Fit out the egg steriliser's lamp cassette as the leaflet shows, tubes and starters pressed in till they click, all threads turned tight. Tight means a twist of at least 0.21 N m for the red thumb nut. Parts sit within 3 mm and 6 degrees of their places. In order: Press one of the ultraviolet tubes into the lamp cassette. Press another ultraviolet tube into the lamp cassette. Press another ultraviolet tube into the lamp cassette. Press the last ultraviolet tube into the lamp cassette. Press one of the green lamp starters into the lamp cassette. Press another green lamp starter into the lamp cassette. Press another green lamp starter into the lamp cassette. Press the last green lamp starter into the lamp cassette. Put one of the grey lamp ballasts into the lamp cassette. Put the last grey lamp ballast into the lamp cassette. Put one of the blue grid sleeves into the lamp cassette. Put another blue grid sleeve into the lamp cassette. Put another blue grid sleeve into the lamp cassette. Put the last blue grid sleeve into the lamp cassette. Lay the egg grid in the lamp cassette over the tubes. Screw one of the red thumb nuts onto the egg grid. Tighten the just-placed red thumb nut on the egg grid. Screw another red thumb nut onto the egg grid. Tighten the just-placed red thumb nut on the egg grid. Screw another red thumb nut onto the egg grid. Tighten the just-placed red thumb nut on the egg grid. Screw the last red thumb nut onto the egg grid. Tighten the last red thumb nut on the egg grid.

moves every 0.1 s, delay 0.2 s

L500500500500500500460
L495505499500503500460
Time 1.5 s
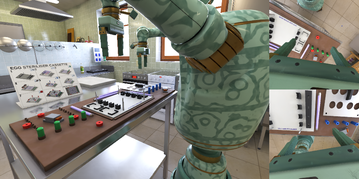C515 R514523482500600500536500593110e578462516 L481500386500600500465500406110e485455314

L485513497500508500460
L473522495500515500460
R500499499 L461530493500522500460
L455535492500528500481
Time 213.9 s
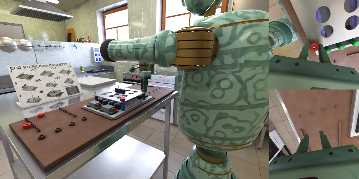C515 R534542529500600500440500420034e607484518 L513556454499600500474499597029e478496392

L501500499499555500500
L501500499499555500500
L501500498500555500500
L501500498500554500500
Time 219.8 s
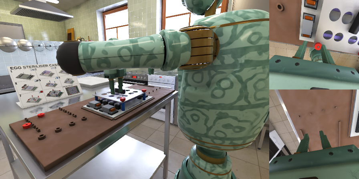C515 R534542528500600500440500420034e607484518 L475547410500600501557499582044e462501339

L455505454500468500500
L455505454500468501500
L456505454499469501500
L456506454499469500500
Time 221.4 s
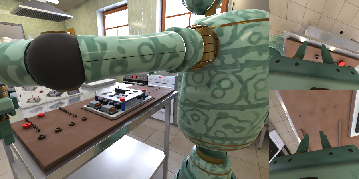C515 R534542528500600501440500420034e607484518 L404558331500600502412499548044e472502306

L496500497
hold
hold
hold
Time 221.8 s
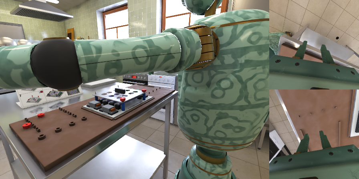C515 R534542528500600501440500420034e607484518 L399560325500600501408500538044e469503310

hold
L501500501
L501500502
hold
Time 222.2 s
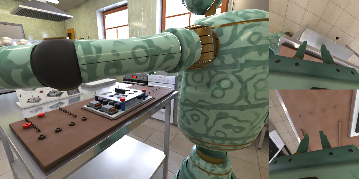C515 R534542528500600501440500420034e607484518 L398560325499600501408499539044e469503311

hold
hold
B501500496
B504501484
B509502467
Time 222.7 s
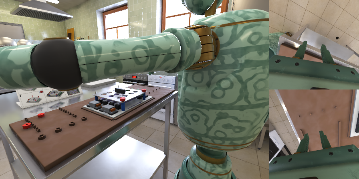C515 R534542528500600501439500420034e607484518 L398560325499600501408499539044e469503311

B514502450
B517502438
B519502432
B519502431
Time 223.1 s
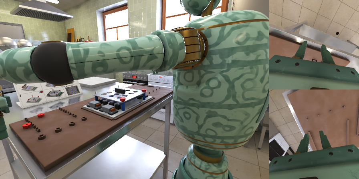C515 R549542537500600501430500429034e620484517 L388560354500600501414499551044e456503329

B518502435
B515502445
B511502459
B506501476
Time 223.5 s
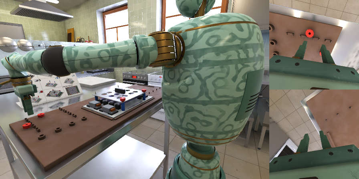C515 R570542545500600500419500442034e634484514 L380560391500600501423499564044e445503353

hold
hold
hold
hold
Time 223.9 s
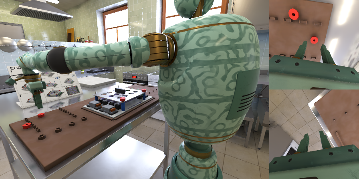C515 R578542547500600500415500447034e642484511 L379560405500600500427499569044e440503366

hold
hold
hold
L500507500500497500504
L500516502500493500500
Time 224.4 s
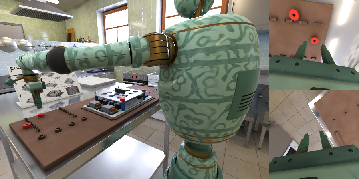C515 R578542547500600501415500447034e642484511 L379560405500600501427499569044e440503366

L500524502500494500500
L500526501500497500500
L500523500
L500517500
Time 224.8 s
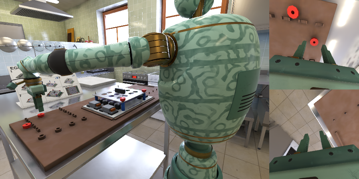C515 R578542547500600501415500447034e642484511 L379566405500600501423500564048e440505367

L500509500
hold
hold
L501499499
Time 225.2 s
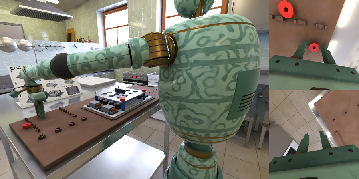C515 R578542547500600501415500447034e642484511 L379573405500600501423500563048e440508369

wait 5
L500499499
hold
hold
hold
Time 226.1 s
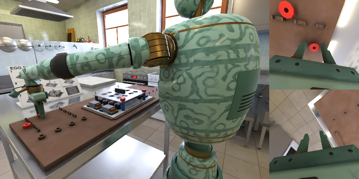C515 R578542547500600501415500447034e642484511 L379573405500600501423499563048e440508369

L500500500500499500460
L500500500500499500460
L500500500500500500467
hold
L501493500500496500500
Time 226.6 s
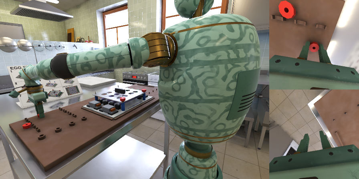C515 R578542547500600501415500447034e642484511 L379573405500600501422500563029e440508369

L503481502500489500500
L510471506500478500500
L521467513500467500500
L531469519500457500500
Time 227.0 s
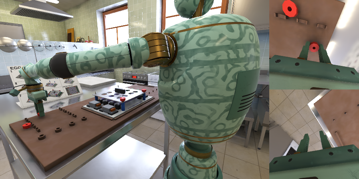C515 R578542547500600501415500447034e642484511 L379570406500600500418500557029e440507368

L536475523500452499500
L539481525500448499500
L539485525500447499500e500489497
L540488525501447499500
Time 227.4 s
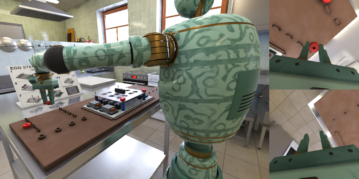C515 R578542547500600501415500447034e642484511 L390558413499600500400499504029e440502361

L539490524501447499500
L539492525500447499500
L539493525500448499500
L540495526500448499500
